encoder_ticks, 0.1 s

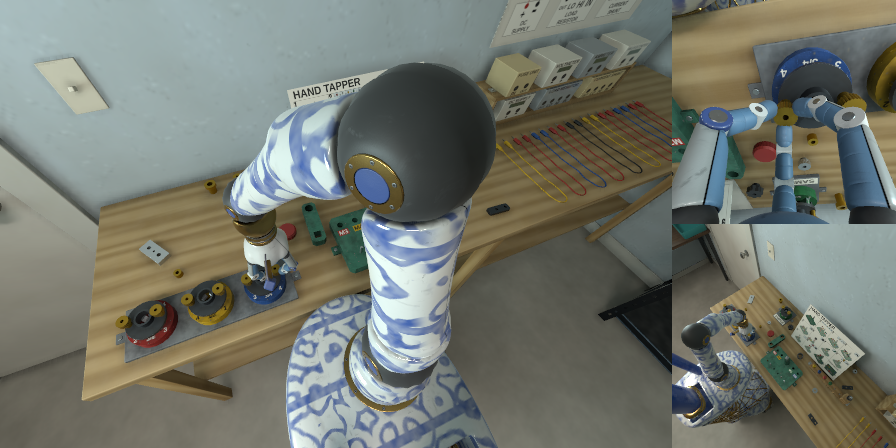R joints -11 6 18 134 -3 40 -20, 332 146 80, 1 0 -100, 62 79 1, 19, tips 0 -16 145, 17 9 146, -15 9 145. Torso joints 522. Base. Head -22 55. Camera 7 124 676, 53 -21 -82, -37 -93 0
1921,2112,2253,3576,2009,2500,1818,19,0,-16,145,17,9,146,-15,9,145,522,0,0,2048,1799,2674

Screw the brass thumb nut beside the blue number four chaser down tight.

1892,2110,2227,3576,2012,2502,2152,4,0,-7,140,2,2,138,-3,2,138,522,0,0,2048,1799,2673
